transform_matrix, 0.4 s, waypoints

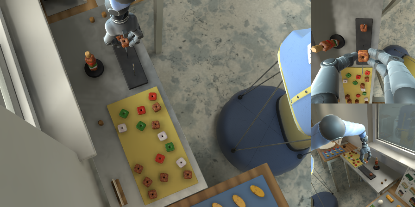R 742 -269 172, 0 -1 -100, -98 -19 0, 24, tips 0 -24 176, 15 23 178, -15 22 178. Base. Camera 717 325 1342, -4 -28 -96, -99 15 0
matrix: 0.191 -0.982 0.004 0.742 -0.982 -0.191 -0.008 -0.269 0.008 -0.002 -1.000 0.172; gripper: 0.024; thumb: 0.000 -0.024 0.176; index: 0.015 0.023 0.178; middle: -0.015 0.022 0.178
base: 0.000 0.000 0.000

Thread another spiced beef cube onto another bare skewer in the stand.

matrix: 0.191 -0.982 0.007 0.741 -0.982 -0.191 -0.007 -0.269 0.008 -0.005 -1.000 0.136; gripper: 0.010; thumb: 0.000 -0.017 0.174; index: 0.015 0.016 0.176; middle: -0.015 0.018 0.176
